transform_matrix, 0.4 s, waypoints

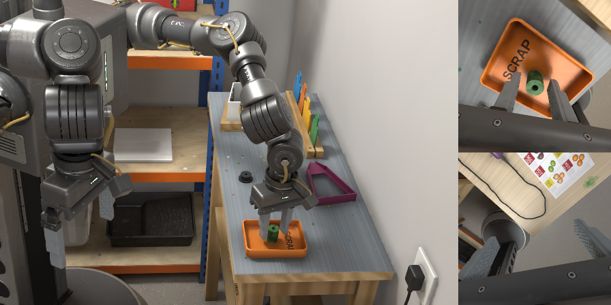R 451 -451 292, 0 0 -100, 0 -100 0, 110. L 609 -7 32, 0 0 -100, -64 -77 0, 40. Base. Camera 905 -1029 926, -31 77 -55, 91 42 7
right matrix: 1.000 0.000 0.000 0.451 0.000 -1.000 0.001 -0.451 0.000 -0.001 -1.000 0.292; gripper: 0.110
left matrix: 0.771 -0.637 -0.004 0.609 -0.637 -0.771 -0.001 -0.007 -0.002 0.003 -1.000 0.032; gripper: 0.040
base: 0.000 0.000 0.000

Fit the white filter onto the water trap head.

right matrix: 1.000 -0.001 0.000 0.451 -0.001 -1.000 0.001 -0.451 0.000 -0.001 -1.000 0.292
left matrix: 0.782 -0.623 0.002 0.611 -0.623 -0.782 -0.002 -0.004 0.003 0.000 -1.000 0.056
